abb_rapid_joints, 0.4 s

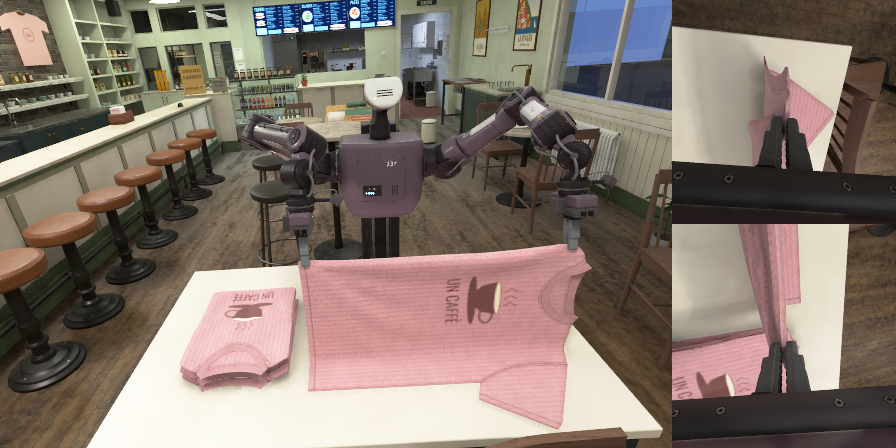R joints 133 30 -123 80 -75 27 -137, 608 -208 293, 26 2 -96, 96 6 26, 4. L joints -27 137 23 82 -66 35 31, 565 426 291, 26 2 -97, 96 6 26, 4. Torso joints 667. Base. Camera 1398 -60 752, -91 -8 -42, -5 100 -7
T_ROB_R: MoveAbsJ [132.9,29.6,-122.7,79.6,-75.4,27.3,-136.8], vmax, fine, tool0;
T_ROB_R: g_MoveTo 4.2;
T_ROB_L: MoveAbsJ [-26.9,137.1,23.4,82.5,-65.6,35.4,31.0], vmax, fine, tool0;
T_ROB_L: g_MoveTo 3.7;
Set_torso [667.2];
Set_base [0.0,0.0,0.0];

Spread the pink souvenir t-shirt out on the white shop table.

T_ROB_R: MoveAbsJ [133.0,29.6,-122.6,79.7,-75.4,27.1,-136.8], vmax, fine, tool0;
T_ROB_R: g_MoveTo 1.7;
T_ROB_L: MoveAbsJ [-26.8,137.0,23.4,82.5,-65.6,35.3,31.0], vmax, fine, tool0;
T_ROB_L: g_MoveTo 2.5;
